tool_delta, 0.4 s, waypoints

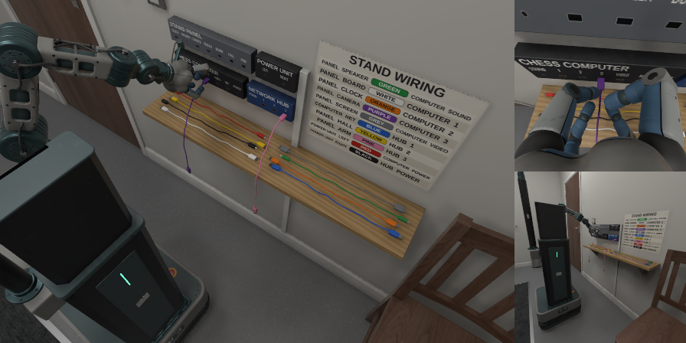R -207 751 963, 42 66 62, 37 50 -78, 21, tips 0 -13 158, 21 0 125, 0 26 158, -26 0 158. Base. Camera 1693, 0 80 61, 100 0 0

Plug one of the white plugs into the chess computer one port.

R505535464487514518501t500500500i500500500m500500500r499500500 B500500500
